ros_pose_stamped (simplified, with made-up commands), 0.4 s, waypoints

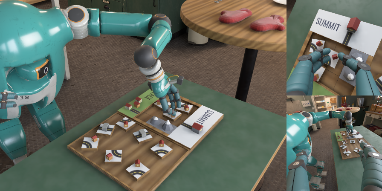R 384 -158 275, -10 94 -34, 99 9 -5, 126, tips 0 -75 146, 12 74 147, -12 74 147. L 533 348 59, 25 38 -89, 53 -82 -20, 18, tips 0 18 145, 12 -17 147, -12 -17 147. Base. Camera 1112 -282 679, -64 53 -55, 64 77 1
right_pose: {position: {x: 0.3836, y: -0.1577, z: 0.2746}, orientation: {x: -0.561, y: -0.594, z: -0.374, w: 0.439}}
right_gripper: {position: 0.1261}
right_thumb: {thumb_x: 0.0000, thumb_y: -0.0749, thumb_z: 0.1456}
right_index: {index_x: 0.0115, index_y: 0.0736, index_z: 0.1467}
right_middle: {middle_x: -0.0115, middle_y: 0.0736, middle_z: 0.1467}
left_pose: {position: {x: 0.5327, y: 0.3475, z: 0.0585}, orientation: {x: -0.939, y: -0.255, z: -0.175, w: 0.153}}
left_gripper: {position: 0.0185}
left_thumb: {thumb_x: 0.0000, thumb_y: 0.0181, thumb_z: 0.1454}
left_index: {index_x: 0.0115, index_y: -0.0175, index_z: 0.1465}
left_middle: {middle_x: -0.0115, middle_y: -0.0175, middle_z: 0.1465}
base: {forward: 0.0000, left: 0.0000, turn_left: 0.000}

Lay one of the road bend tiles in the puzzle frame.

left_pose: {position: {x: 0.5330, y: 0.3475, z: 0.0440}, orientation: {x: -0.938, y: -0.255, z: -0.175, w: 0.153}}
left_gripper: {position: 0.0077}
left_thumb: {thumb_x: 0.0000, thumb_y: 0.0131, thumb_z: 0.1454}
left_index: {index_x: 0.0115, index_y: -0.0125, index_z: 0.1465}
left_middle: {middle_x: -0.0115, middle_y: -0.0125, middle_z: 0.1465}
base: {forward: -0.0001, left: 0.0001, turn_left: 0.000}
